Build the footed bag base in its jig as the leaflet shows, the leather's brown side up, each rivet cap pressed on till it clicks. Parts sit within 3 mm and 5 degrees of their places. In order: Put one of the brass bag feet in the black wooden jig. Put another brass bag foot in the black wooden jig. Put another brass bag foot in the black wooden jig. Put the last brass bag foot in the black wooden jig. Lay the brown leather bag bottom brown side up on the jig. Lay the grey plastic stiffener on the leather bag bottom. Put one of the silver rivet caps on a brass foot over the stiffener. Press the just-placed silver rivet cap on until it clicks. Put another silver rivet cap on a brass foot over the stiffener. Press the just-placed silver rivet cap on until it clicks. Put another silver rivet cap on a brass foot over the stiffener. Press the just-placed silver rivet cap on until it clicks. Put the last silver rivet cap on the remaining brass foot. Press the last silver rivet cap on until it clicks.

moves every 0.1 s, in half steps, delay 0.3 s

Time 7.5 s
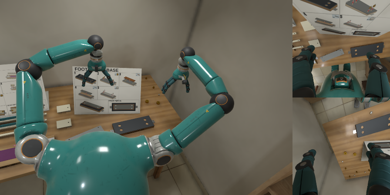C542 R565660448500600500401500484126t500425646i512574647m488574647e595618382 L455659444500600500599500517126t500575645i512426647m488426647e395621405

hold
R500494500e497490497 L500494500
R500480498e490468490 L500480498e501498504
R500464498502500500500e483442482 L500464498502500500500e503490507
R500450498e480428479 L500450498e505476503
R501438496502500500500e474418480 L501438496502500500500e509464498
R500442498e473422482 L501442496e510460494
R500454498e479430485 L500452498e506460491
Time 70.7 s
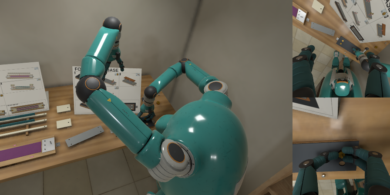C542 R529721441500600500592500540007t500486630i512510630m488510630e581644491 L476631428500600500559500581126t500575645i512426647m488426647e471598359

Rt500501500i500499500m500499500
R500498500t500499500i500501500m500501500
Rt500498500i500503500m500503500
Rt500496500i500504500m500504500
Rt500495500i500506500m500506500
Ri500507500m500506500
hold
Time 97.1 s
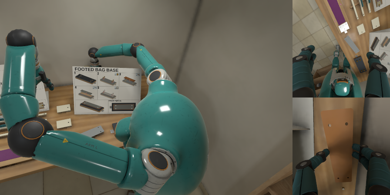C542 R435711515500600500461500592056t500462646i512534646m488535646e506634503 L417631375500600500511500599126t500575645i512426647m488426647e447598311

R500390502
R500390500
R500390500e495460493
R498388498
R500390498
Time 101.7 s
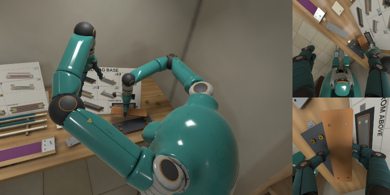C542 R500704441500600500501500600056t500462646i512534646m488535646e557636485 L458630406500600500549500587126t500575645i512426647m488426647e459598335

B493502486
hold
hold
hold
hold
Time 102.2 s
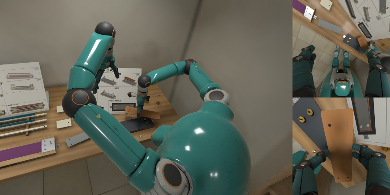C542 R517704442500600500512500599056t500462646i512534646m488535646e583636477 L471631412500600500559500580126t500575645i512426647m488426647e465598342

hold
hold
hold
R498500494500496500500
R495500484500488500500
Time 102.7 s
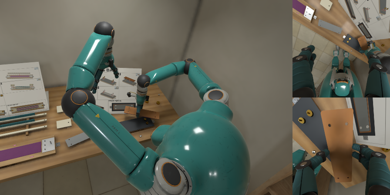C542 R517704442500600500512500599056t500462646i512534646m488535646e583636477 L471631412500600500559500581126t500575645i512426647m488426647e465598342

R488500471500480500500
R483502460500472500500
R481504455500468500500
R481504452500466500500
R480502450500464500500
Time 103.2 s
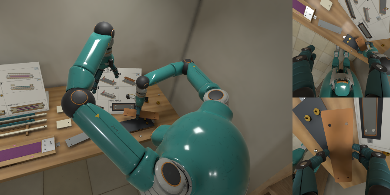C542 R515704438500600500502500600056t500462646i512534646m488535646e580636476 L471631412500600500559500581126t500575645i512426647m488426647e465598342

R481502452500466500500
R483512455500468500500
R487524462500474500500
R490528477500484500500
R497526490
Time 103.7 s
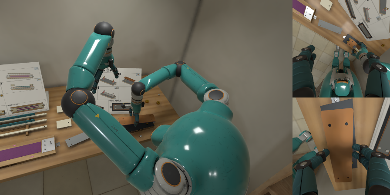C542 R510706424500600500467499595056t500462646i512534646m488535646e567640471 L471631412500600500559500581126t500575645i512426647m488426647e465598342

R499518498498498501500
R500510500
R500504500
hold
hold
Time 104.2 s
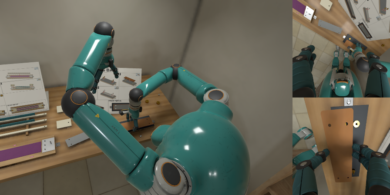C542 R509711421500600500460500592056t500462646i512534646m488535646e564643470 L471631412500600500559500581126t500575645i512426647m488426647e465598342

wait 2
R495502514500502497500
R491506524
R489508526502504496500
R491506522
R494504515
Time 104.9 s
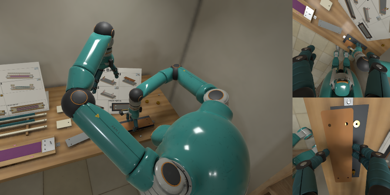C542 R508712422501600500461500592056t500462646i512534646m488535646e565643470 L471631412500600500559500581126t500575645i512426647m488426647e465598342

R497502510
hold
R498500501
hold
hold
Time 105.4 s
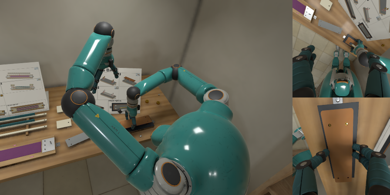C542 R506713426502600501462500593056t500462646i512534646m488535646e565643470 L471631412500600500559500581126t500575645i512426647m488426647e465598342

hold
R500500500502502499500
R500502500
R497504500
R497504500
R500504500
R500504500
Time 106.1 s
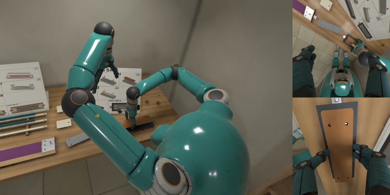C542 R506713427502600501463500593056t500462646i512534646m488535646e564644470 L471631412500600500559500581126t500575645i512426647m488426647e465598342

R500504500
R500504500
hold
hold
hold
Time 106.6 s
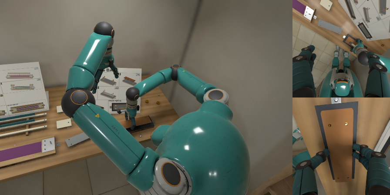C542 R506715427502600501463500593056t500462646i512534646m488535646e564644469 L471631412500600500559500581126t500575645i512426647m488426647e465598342

hold
R500502500
R500506500
R502508499
R503508500
hold
R500502500
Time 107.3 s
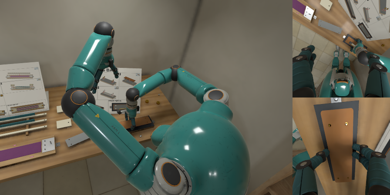C542 R506716427503600501463500593056t500462646i512534646m488535646e564645469 L471631412500600500559500581126t500575645i512426647m488426647e465598342

hold
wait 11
Rt500504500i500497500m500497500 L496510498500494500500t500492500i500509500m500509500
Rt500501500i500499500m500499500 L491524494500488500500t500488500i500512500m500512500e492500486
Rt500499500i500502500m500502500 L481544492500478500500t500489500i500511500m500511500e486502478
R500498500t500497500i500503500m500503500 L474558489500470500500t500492500i500511500m500511500e481514475
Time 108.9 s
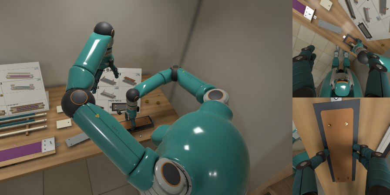C542 R506717427502600501463500593056t500462646i512534646m488535646e564645469 L471631412500600500559500581126t500575645i512426647m488426647e465598342

R501484502t500496500i500504500m500504500 L472572486500466500500t500493500i500511500m500511500
R504466505t500496500i500506500m500505500 L471572485500464500500t500494500i500511500m500511500
R520450520t500498500 L468574484500464500500t500494500i500511500m500511500
R540442540 L469574486500464500500t500493499i500511496m500511496
R562460561 L470574487500462500500t500492499i500511491m500511491
